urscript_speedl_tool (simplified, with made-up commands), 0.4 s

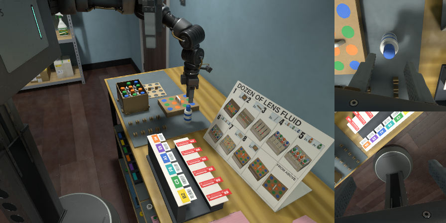R -28 168 553, 0 100 0, -9 0 -100, 110. L 108 580 940, 0 100 -1, 11 -1 -99, 44. Base. Camera 730, 0 58 82, 100 -1 0

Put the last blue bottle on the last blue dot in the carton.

right: speedl(in_tool([0.000, 0.000, 0.000, 0.00, 0.00, 0.00]), a=5)
right: rq_move(0)
left: speedl(in_tool([0.005, 0.003, 0.019, 0.00, 0.00, 0.00]), a=5)
left: rq_move(153)
set_base([0.000, 0.000, 0.000])
